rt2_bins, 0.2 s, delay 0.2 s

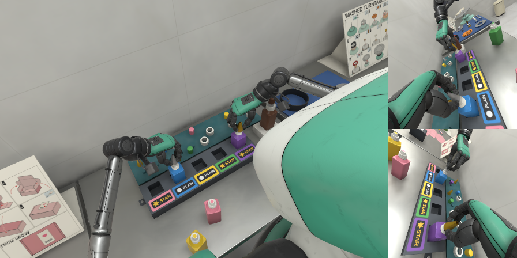R 478 -186 139, 4 4 -100, 41 91 5, 12, tips 15 33 124, 24 62 125, 6 60 124, -10 42 56, -22 42 51. L 481 88 147, 0 -13 -99, -27 96 -13, 10, tips 15 -35 124, 24 -58 125, 6 -61 125, -10 -42 56, -22 -42 51. Base. Camera 45 194 776, 61 -27 -74, -50 -86 -10

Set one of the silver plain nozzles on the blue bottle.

0 128 128 128 128 128 128 207 128 126 128 128 130 128 128 130 128 128 128 128 128 128 128 128 128 124 128 128 128 225 128 135 130 129 124 129 128 123 130 128 129 128 128 128 128 128 128 128
